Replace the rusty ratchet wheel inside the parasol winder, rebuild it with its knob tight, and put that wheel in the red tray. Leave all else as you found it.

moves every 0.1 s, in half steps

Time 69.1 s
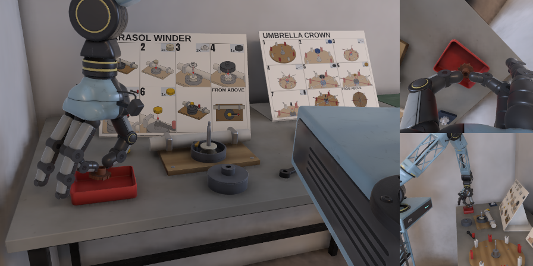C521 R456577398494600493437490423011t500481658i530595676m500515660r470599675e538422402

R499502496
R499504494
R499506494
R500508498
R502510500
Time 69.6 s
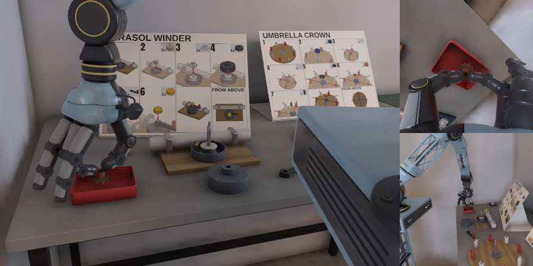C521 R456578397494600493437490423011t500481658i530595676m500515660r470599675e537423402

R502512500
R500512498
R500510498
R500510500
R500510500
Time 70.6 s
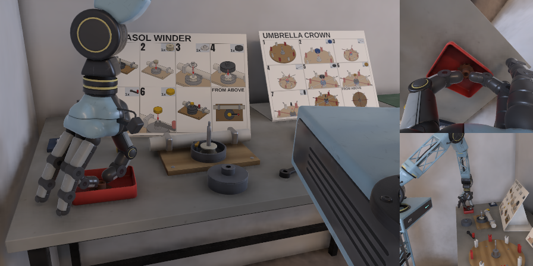C521 R456585397494600493437490423011t500481658i530595676m500516660r470599675e534426403

R500510500
R502496500
hold
hold
hold
hold
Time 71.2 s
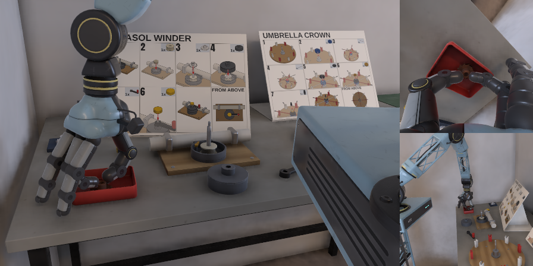C521 R456584397494600493437490423011t500481658i530595676m500516660r470599675e534426403

R500498500
Rt500502499m500496498
R500498500t500500499m500499500
Rt500499500m500501500
hold
Rt500498500m500502500
Rt500495500i500514493m500505500r500512492
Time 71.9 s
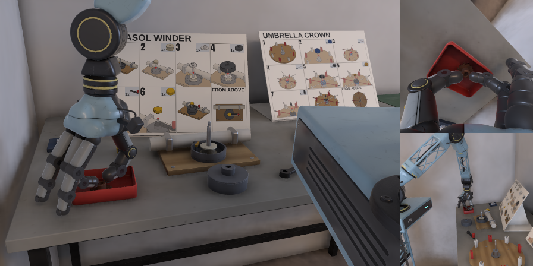C521 R456584397494600493437490423012t500481657i530595676m500516660r470599675e534426403

Rt500493500i500520489m500508500r500515491
Ri500522486m500506500r500516489
Ri500516489r500514489
Ri500511492r500510491
R500494500i500506495r500508494
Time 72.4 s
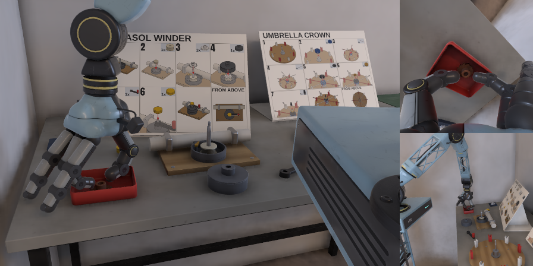C521 R456584397494600493437490423026t500474657i530622660m500524660r470620660e534426403

R500484500
R502474500i500503498
R502466500
R501466515500490500500i500502498
R499472541502474498500
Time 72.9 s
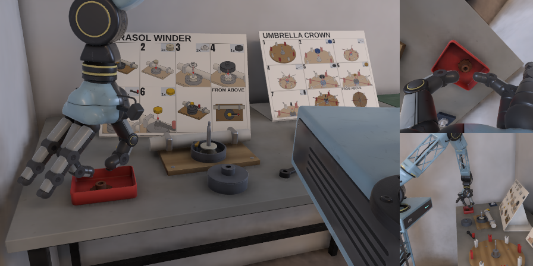C521 R456577398494600493439490421027t500473657i530624657m500524660r470624657e538423402

R495482572503460497500
R478490593505450497500
R460494602505448497500
R446496601505450497500
R435496594506456499500
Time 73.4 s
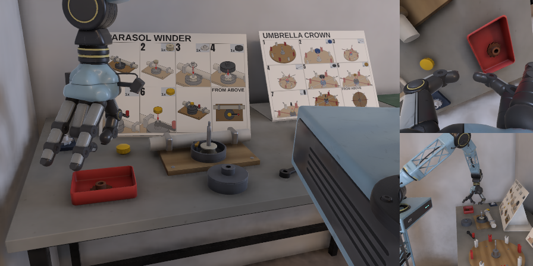C521 R449574421499600494477494403027t500473657i530624657m500524660r470624657e541435414

R429498591506462501500
R424500586506464501500
R421506583506466501500
R421510575506470501500
R424510568506474501500
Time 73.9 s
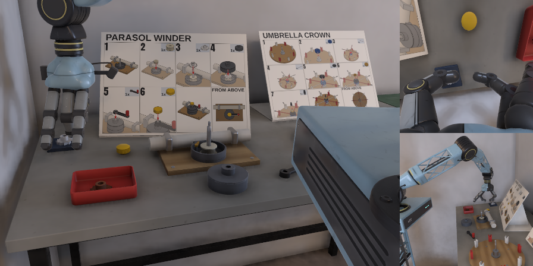C521 R430575444501600497510497401027t500473657i530624657m500524660r470624657e530455420

R437508556506480501500
R452504541506486501500
R470502524503492503500
hold
hold
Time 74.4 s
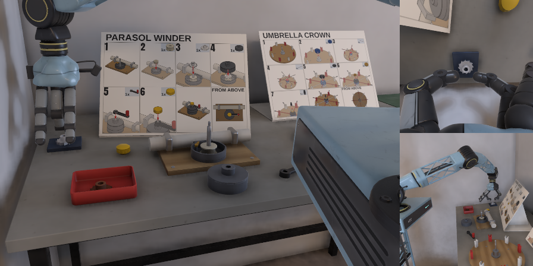C521 R419577454500600499522499402027t500473657i530624657m500524660r470624657e521466419

hold
hold
R498518500502500500500t500501500m500499499
R496536499t500503499i500497502m500496498r500498501
R496544499t500501500i500500499m500499500r500500499
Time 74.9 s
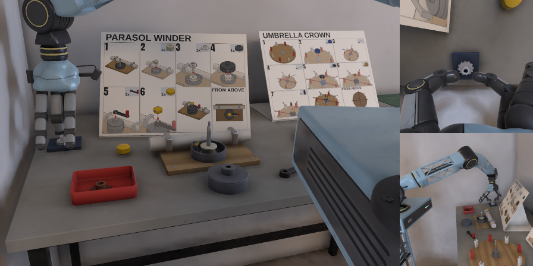C521 R419580453500600500522500402025t500474657i530623658m500523659r470624658e520468419

R498538500t500502499i500499501m500497499r500498501
R502522500t500500501i500502498m500500501r500502498
R502510500t500504501m500496501r500502499
Rt500504501i500501499m500496501
Rt500505500m500496500
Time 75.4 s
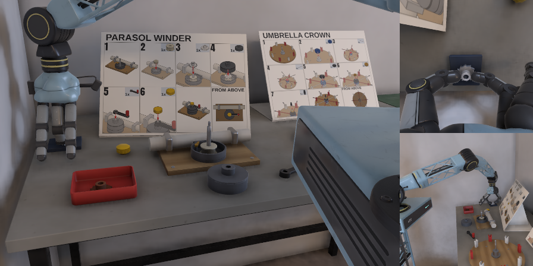C521 R418586454500600500522500402018t500477658i530624657m500519660r470625656e519471420

R500502500t500499500m500499500
Rt500500499i500499501m500497499r500498501
Rt500502498i500496504m500494497r500495504
Rt500504498i500493506m500493497r500493506
Ri500492506r500492506
Rt500505498i500492506m500493497r500492506
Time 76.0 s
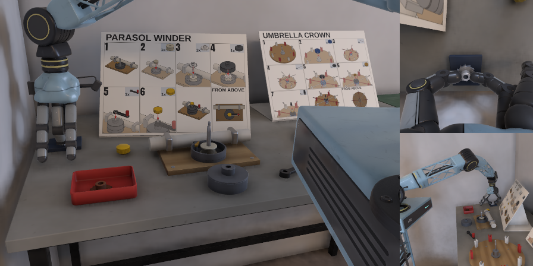C521 R418586454500600500522500402016t500478657i530618662m500517659r470618662e519471420

R500498500i500492506r500492506
R500494500i500492505r500492505
R502486498i500492505r500492505e508492502
R517468496500506500500i500492505r500492505e521474507
R536454493500512500500i500492505r500492505
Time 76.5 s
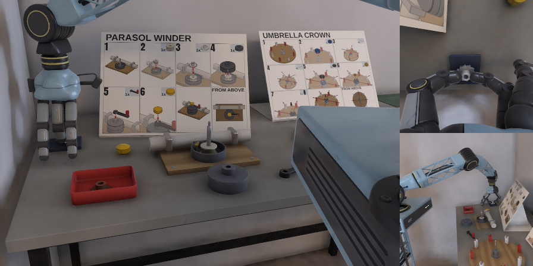C521 R419584453500600500522500402015t500478657i530607669m500517659r470607670e521468420

R562448489500520500500i500492505r500492504
R585452483500526500500i500491504r500493504
R598460482498530500500r500494503
R602466481498532500500
R604474481498532500500
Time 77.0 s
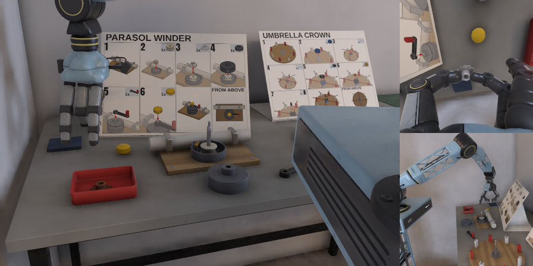C521 R441572449499600501497501400015t500479657i530595676m500517659r470596676e539446421

R607476480498532498500
R607476480498532498500e570434486
R605478479496534499500e569436482
R606478482496534499500e566438477
R604478481498532498500e564438471
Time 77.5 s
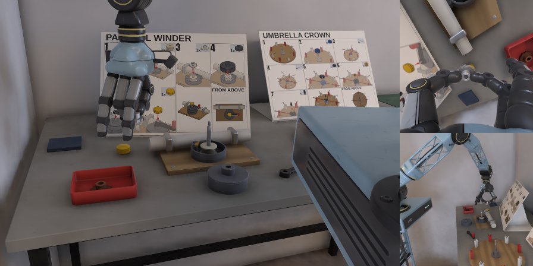C521 R469566444499600501467500406015t500479657i530595676m500517659r470595676e557427415

R604478481498532498500e560440468
R604478481498532500500
R604478481498532500500
R604480481498532498500
R596484482498530498500
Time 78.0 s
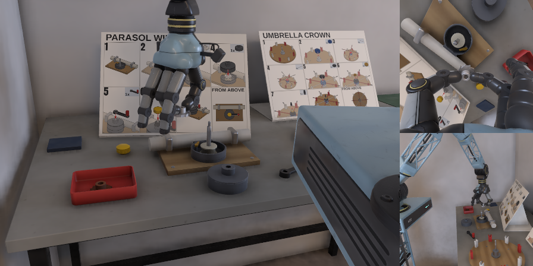C521 R496560439500600501441500419015t500479657i530595676m500517659r470595676e572411405

R583490485498526500500
R557504490498518500500
R534516495498510498500
R513514499
R504506499
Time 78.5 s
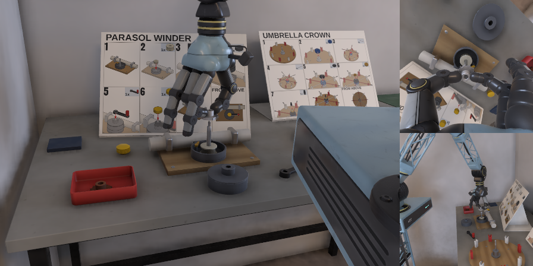C521 R509562436500600500430500429015t500479657i530595676m500517659r470595676e578406400

R502500498500500500500
R500500500
hold
R500500500
R500502498
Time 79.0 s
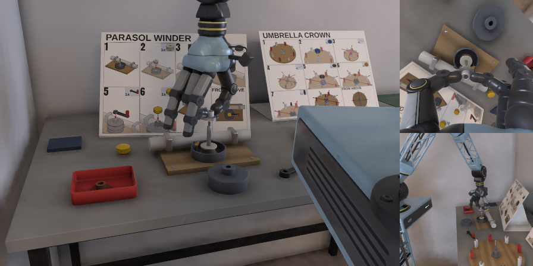C521 R509562436500600500430500429015t500479657i530595676m500517659r470595676e578406400

R500504498
R500508500
R500508500
R500508500
R500508500
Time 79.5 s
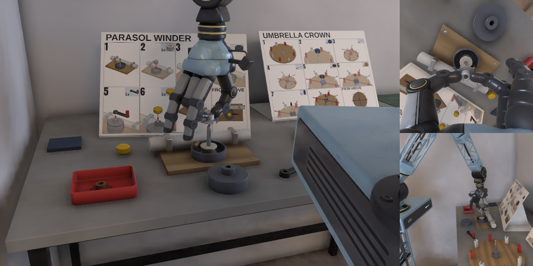C521 R509564436500600500430500429015t500479657i530595676m500517659r470595676e577407401

R500510500
R500510500
R500510498
R500508498
R500508500
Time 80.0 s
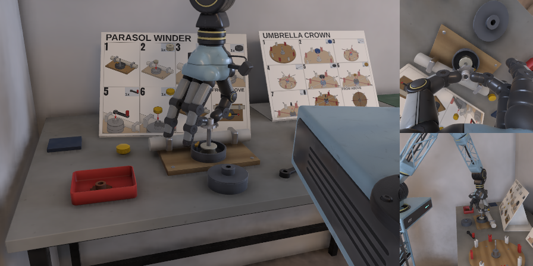C521 R509566436500600500430500429015t500479657i530595676m500517659r470595676e576409403

R500508500
R500510500
hold
hold
hold
hold
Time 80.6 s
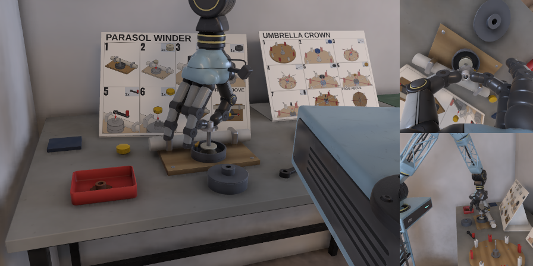C521 R509568436500600500430500429015t500479657i530595676m500517659r470595676e575409404

R500510500
R502524500
R500536500
R500538500
R500534500
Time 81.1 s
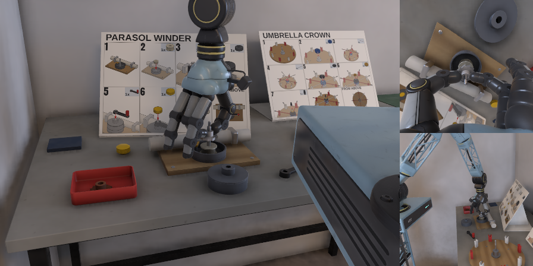C521 R509575436500600500430500429015t500479657i530595676m500517659r470595676e572413407

R500526500t500503499m500495498
R500516498t500501500m500498500
Rt500499500m500501500
R502500500
Rt500499500
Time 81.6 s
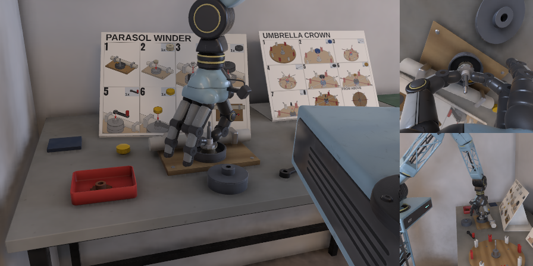C521 R509578436500600500430500429018t500477657i530595676m500518660r470595676e571415409

Rt500499500m500501500
Rt500496500i500502499m500504500r500502499
Rt500495500m500505500
Rt500497500m500505500
Rt500499500m500502500
R500498500
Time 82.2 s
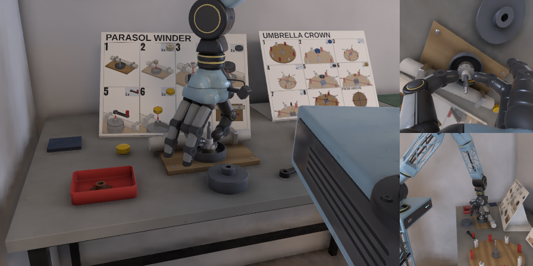C521 R510578436500600500430500429026t500473657i530596675m500523659r470597676e571415409

R500484500
R500466500i500508496r500508496
R500444498i500518490r500517490
R500434498i500518490r500518489
R500438500i500514491m500501501r500516489
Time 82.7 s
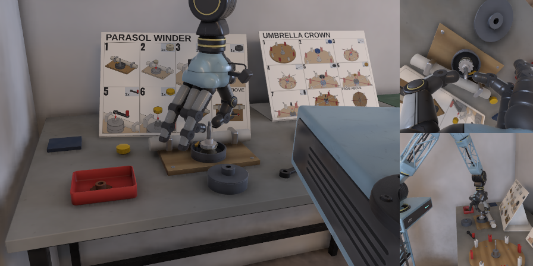C521 R509568436500600500430500429026t500473657i530612667m500523659r470611668e575409403

R500454500i500512491r500512491
R500476500r500508493
Ri500506495r500505496
hold
hold
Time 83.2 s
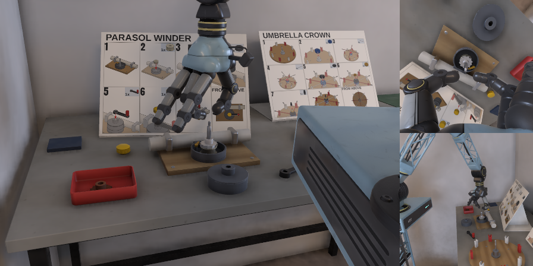C521 R509562436500600500430500429027t500473657i530624658m500524660r470624657e577406400

Rt500498504i500501499m500503503
Rt500485514m500516513
Rt500462521m500540519
Rt500447516m500551515r500500499
Rt500453506m500543505
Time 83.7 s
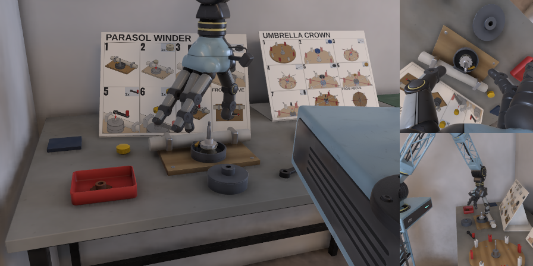C521 R509562436500600500430500429115t500431680i530625657m500570681r470623659e577406400

Rt500468498m500528498r500502498
Rt500483496m500514497r500503497
Rr500503497
Rr500505496
R502500498t500502500m500496500r500504496
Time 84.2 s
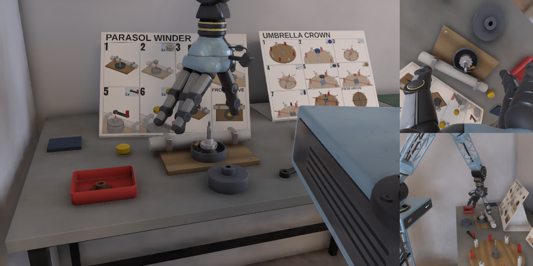C521 R509562436500600500430500429152t500408676i530625657m500590678r470621660e577406400

R504502493500502500500t500506500m500493500
R505504487t500509500m500490500
R506506481500502500500t500510500m500490500
R507508475500504500500t500509499m500490500
R509512467500506500500t500508499m500490500
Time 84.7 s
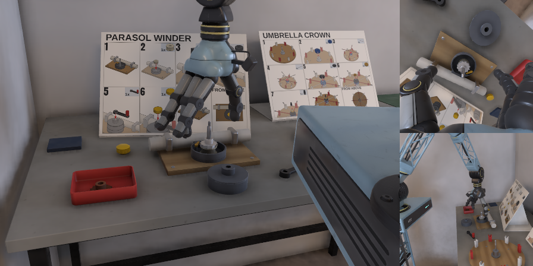C521 R511563432500600500428500430132t500420677i530625657m500575678r470620661e577405399

R511514459500506500500t500507500m500490500
R513514458500506500500t500507500m500496500
R516514454500506500500t500507500m500497500
R514516452500506500500t500498500i500499501m500497500r500504496
R514516454500506500500t500500501i500495504m500490500r500502498
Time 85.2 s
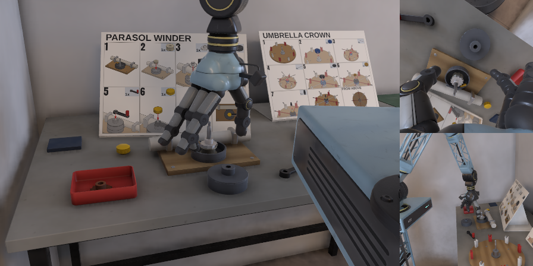C521 R514568420500600500424500435114t500428677i530624657m500565678r470619662e573402394

R514516456500506500500t500499500i500501500m500499500r500505496
R513514460500506500500t500505499
R512512464498504500500r500505496
R509510469498504500500i500501499r500504496
R507508475r500502498
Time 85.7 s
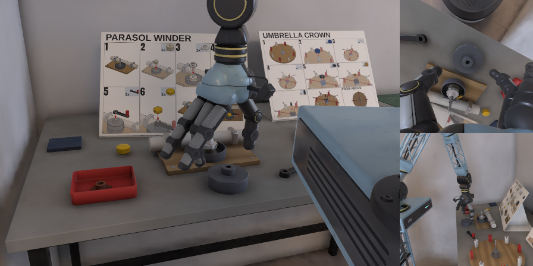C521 R517571410500600500421500439110t500432676i530624657m500565678r470624658e570400391

R506506481500502500500
R505504485500502500500
R504504491
hold
hold
hold
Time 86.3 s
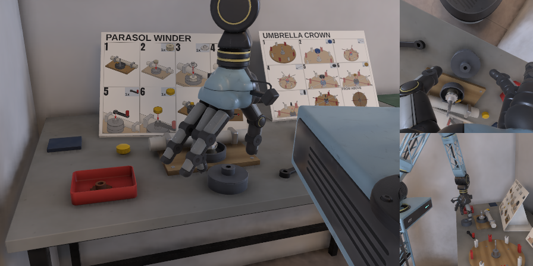C521 R518572407500600500420500440109t500432676i530624657m500565678r470624657e568400389

R500510500t500503500m500497500
R500524500t500505500m500496500
R502536502m500496500
R502542502m500497500
R500536500t500500501m500499500
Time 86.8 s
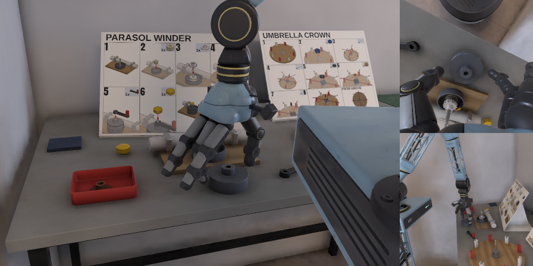C521 R519580408500600500420500440101t500436676i530624657m500561678r470624657e563404393

R500528500t500501500i500499502m500495500r500498501
R500514500t500499500i500501500m500499500r500500499
R500506500t500503500m500496500r500501499
Rt500505500m500495500
hold
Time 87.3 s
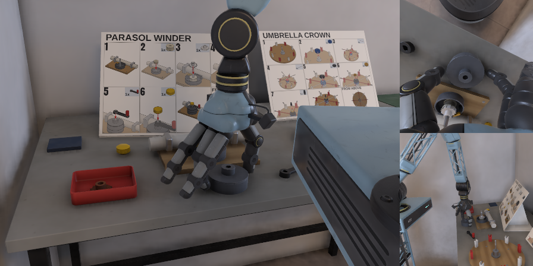C521 R518583407500600500420500440093t500439676i530624658m500556678r470625656e559406395

Rt500504500i500501499m500495500
Rt500503500m500495500
Rt500503500m500495500
Rt500503500m500495500
Rt500503500m500495500
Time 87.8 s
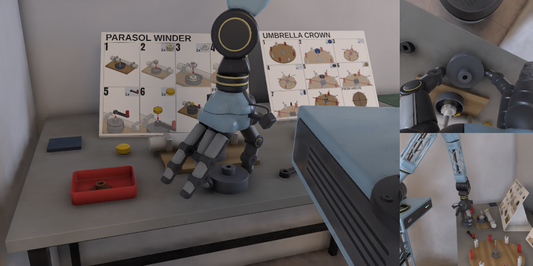C521 R518583407500600500420500440083t500443676i530623658m500549678r470625656e559406395

Rt500504500m500495500
Rt500501500m500499500
Rt500504500i500500499m500494499r500498502
Rt500508499i500496503m500488498r500493506
R500494500t500510500i500493506m500484498r500493506
R500486500i500493505r500492506
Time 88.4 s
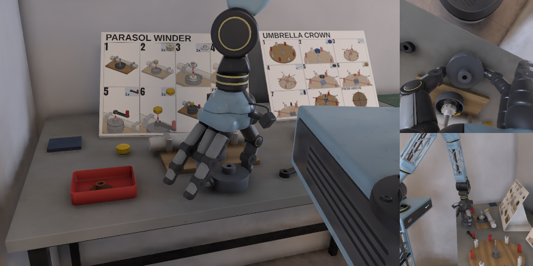C521 R518583407500600500420500440079t500445676i530616665m500547678r470620661e560406395

R498466508t500511500i500495504m500483498r500492506
R494446519500498502500i500495503m500484498r500492506
R491428535500496500500i500494504r500492505
R488420547500496500500t500511499r500492505
R482416554500496500500i500494504r500492505
